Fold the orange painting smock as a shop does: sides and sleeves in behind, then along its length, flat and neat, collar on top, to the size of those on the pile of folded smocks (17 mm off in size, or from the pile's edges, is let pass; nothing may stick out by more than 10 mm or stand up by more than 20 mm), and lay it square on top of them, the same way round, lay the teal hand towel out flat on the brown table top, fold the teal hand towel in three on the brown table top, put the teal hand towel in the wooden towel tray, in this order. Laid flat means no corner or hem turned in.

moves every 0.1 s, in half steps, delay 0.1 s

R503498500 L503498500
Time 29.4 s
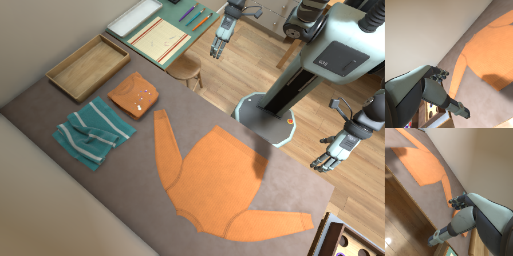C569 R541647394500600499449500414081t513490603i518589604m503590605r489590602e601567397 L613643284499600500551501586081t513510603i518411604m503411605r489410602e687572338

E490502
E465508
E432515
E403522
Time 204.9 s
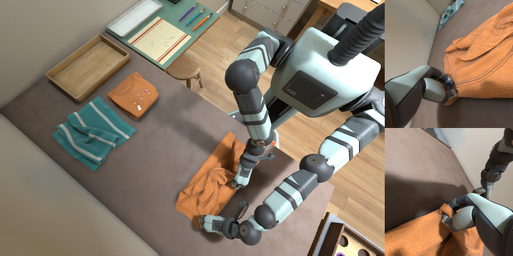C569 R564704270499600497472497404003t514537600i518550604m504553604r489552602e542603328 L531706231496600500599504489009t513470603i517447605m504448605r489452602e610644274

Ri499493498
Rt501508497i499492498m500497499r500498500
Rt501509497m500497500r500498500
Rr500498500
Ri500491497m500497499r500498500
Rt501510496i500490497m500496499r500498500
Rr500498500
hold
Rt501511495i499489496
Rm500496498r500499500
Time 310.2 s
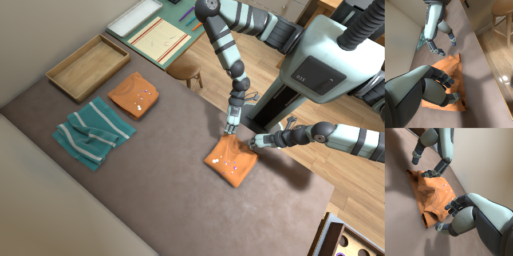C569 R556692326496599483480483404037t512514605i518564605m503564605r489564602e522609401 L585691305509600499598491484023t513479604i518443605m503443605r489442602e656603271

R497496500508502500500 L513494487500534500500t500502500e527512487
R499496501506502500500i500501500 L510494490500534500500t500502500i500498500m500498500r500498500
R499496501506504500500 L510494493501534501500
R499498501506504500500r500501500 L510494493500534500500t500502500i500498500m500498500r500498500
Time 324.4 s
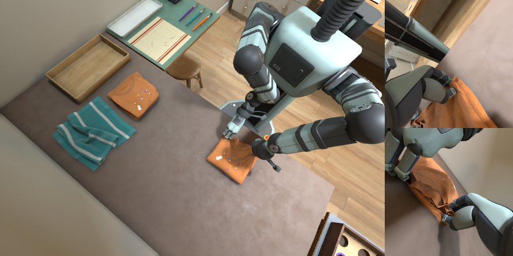C569 R559705321484596479442474423002t514537601i518552605m503552605r489548603e552614351 L585706299486597480445476420003t513466602i517450604m504451604r489454603e607590290

hold
hold
Rt501512495i499487495m500493497r500497499
hold
Rt501513494
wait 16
R501502503501500498500 L500500500
R501496503 L500494500i500511496
R501490503504500498500 L500488500503500499500
R501484503505500496500e487470513 L501480503
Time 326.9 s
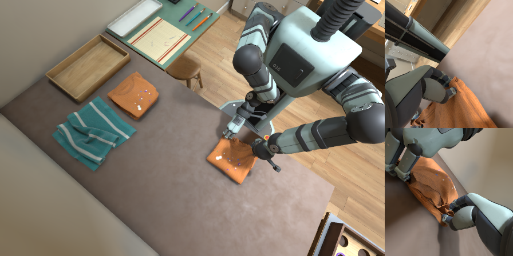C569 R559705321485597480442475422002t514537601i517551605m503551605r489547602e551612352 L585705299486597480445476420002t514465602i517450604m504451604r489454603e608590290

R501478503505500496500e490462515 L501476503m500505498
R501474503505500496500i500486495m501493498e485460519 L501474503501500498500t501485494r500501499
R501472503506500494500e478464524 L502472504502498497500
R499472502506498494500 L500472504i499512496
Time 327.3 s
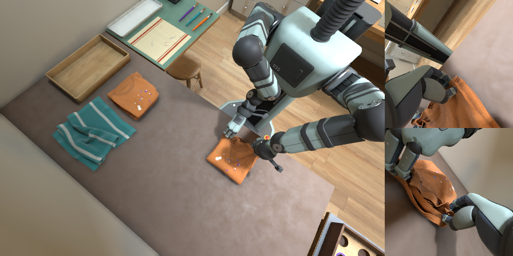C569 R558701321487598483442479421002t514537601i517551605m503551605r489546602e550606355 L585701299487597482445478420002t514465602i518450605m503451605r489454603e610587291

R499474502507496497500t501514494m500493497r500499500 L501474506504498498500m500506498r500501500
R499474502505496496500 L501474506504496498500
R498476503505496496500 L503476507504494498500t502485493i499513495
R498478503505496496500 L502478508t502484493m501506497r500501500
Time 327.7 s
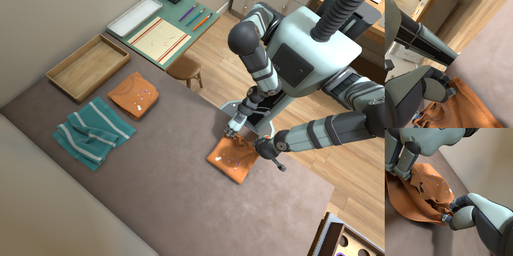C569 R558695320491599487443484419002t514537602i518551606m504550605r489545602e545600360 L585695299489598484446480418002t513465602i517450605m503451605r489455602e613584291

R501484503504496498500 L503482507501496498500
R501488503501496498500 L501488506
hold
L501498503
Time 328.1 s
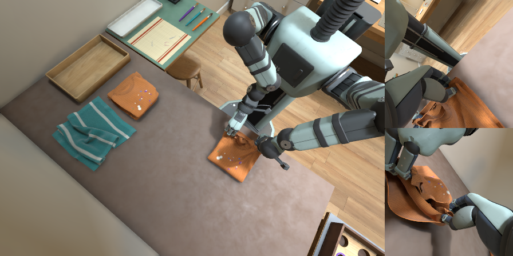C569 R558691321493599490445488417002t514537602i518551606m503550605r489545602e541596365 L585691300491598485448482416002t513465602i516450605m503451605r489456602e615582291

hold
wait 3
R500500504
R498500506
hold
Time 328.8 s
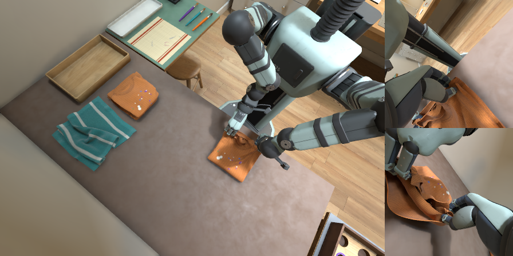C569 R558691321493599489445488417002t514537602i518551606m503550605r489545602e541596365 L585691300491598485448482416002t513465602i516450605m504451605r489456602e615582292

R501498503
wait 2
R499496502500498500500 L501496506502498501500
R496492502500496500500 L500490507503494499500
R495486504501492498500 L500484512501492498500
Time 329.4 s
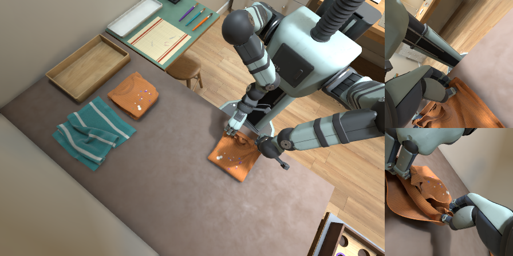C569 R557691321494599489446488417002t514537602i518551606m503550605r489545602e539596366 L585691301491599486449483415002t513465602i516450605m504451605r489456602e616581291

R492480505501488498500 L499480516501488498500
R488476504501484498500 L499476521501484498500
R484472502501480498500 L496474524503482499500
R483474501501478498500 L495474526503480499500e526500486
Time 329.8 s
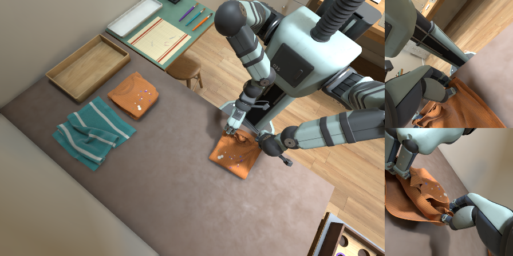C569 R555686321495599490454489412002t515537602i518551606m503550605r489545602e531594376 L585686304493599486458484411002t513465602i516450605m504451605r489456602e621580290

R482478502501476498500 L494478524501478498500
R482484502499476497500 L491484525501476498500
R483490501498476499500 L491490525502478501500
R481494500498476499500 L489494524500478500500
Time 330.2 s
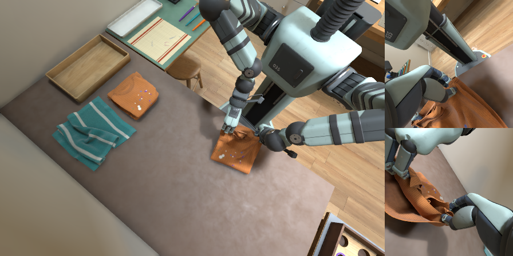C569 R551682321498599490468489406001t515537602i518551606m503550605r489545602e522595387 L583682309497599486472486405002t513465602i516450605m504451605r489456602e624580288

R479494499498478499500 L488494526500478500500
R479494499498478499500 L486494525500478500500
R482496498500476500500e473528542 L486496525499478502500
R481496497500476500500 L486496525499478502500
